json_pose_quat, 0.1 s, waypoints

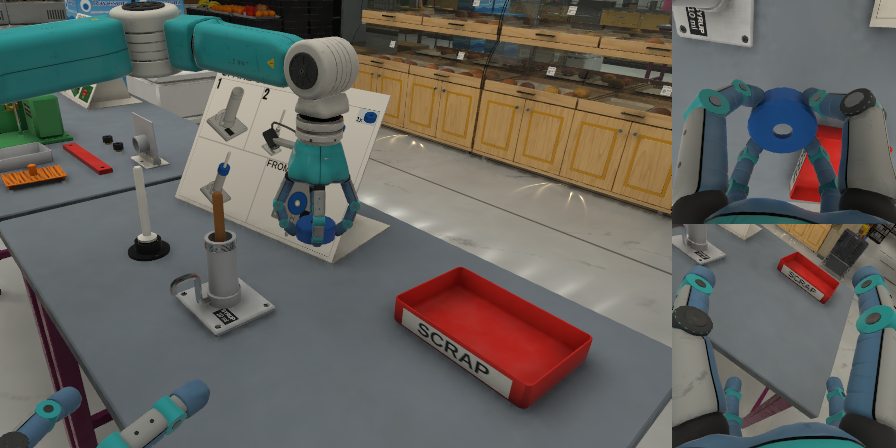R 390 -117 184, 53 79 -30, 72 -61 -34, 126, tips 0 -73 123, 72 0 123, 0 72 123, -72 0 123. L 519 308 133, -1 0 -100, 1 100 0, 46, tips 0 28 123, 30 0 122, 0 -31 122, -30 0 122. Base. Camera 472 -319 453, 11 89 -45, 99 -10 4
{"right": {"position": [0.390, -0.117, 0.184], "rotation": [0.369, -0.768, -0.248, -0.462], "gripper": 0.126, "thumb": [0.000, -0.073, 0.123], "index": [0.072, 0.000, 0.123], "middle": [0.000, 0.072, 0.123], "ring": [-0.072, 0.000, 0.123]}, "left": {"position": [0.519, 0.308, 0.133], "rotation": [0.007, -0.007, -1.000, 0.002], "gripper": 0.046, "thumb": [0.000, 0.028, 0.123], "index": [0.030, 0.000, 0.122], "middle": [0.000, -0.031, 0.122], "ring": [-0.030, 0.000, 0.122]}, "base": [0.000, 0.000, 0.000]}

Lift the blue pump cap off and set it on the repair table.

{"right": {"position": [0.389, -0.117, 0.184], "rotation": [0.369, -0.767, -0.248, -0.462]}, "left": {"position": [0.532, 0.307, 0.058], "rotation": [0.003, -0.003, -1.000, 0.002], "gripper": 0.032, "thumb": [0.000, -0.006, 0.102], "index": [-0.015, 0.000, 0.091], "middle": [0.000, 0.015, 0.090], "ring": [0.015, 0.000, 0.090]}, "base": [-0.001, 0.000, 0.001]}
